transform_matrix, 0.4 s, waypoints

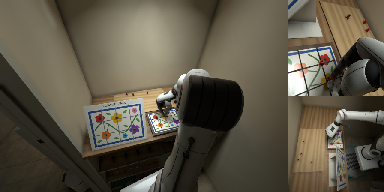R 472 -231 923, -14 -9 -99, 82 55 -16, 0, tips 22 52 176, 24 78 179, 9 64 89, -14 61 79, -31 60 72. Base. Camera 20 122 1517, 72 -30 -62, -39 -92 0
matrix: -0.559 0.818 -0.136 0.472 0.829 0.552 -0.091 -0.231 0.001 -0.164 -0.987 0.923; gripper: 0.000; thumb: 0.022 0.052 0.176; index: 0.024 0.078 0.179; middle: 0.009 0.064 0.089; ring: -0.014 0.061 0.079; little: -0.031 0.060 0.072
base: 0.000 0.000 0.000

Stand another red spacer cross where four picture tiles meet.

matrix: -0.559 0.816 -0.143 0.472 0.829 0.551 -0.099 -0.232 -0.002 -0.174 -0.985 0.921; thumb: 0.023 0.064 0.173; index: 0.025 0.066 0.174; ring: -0.014 0.062 0.079
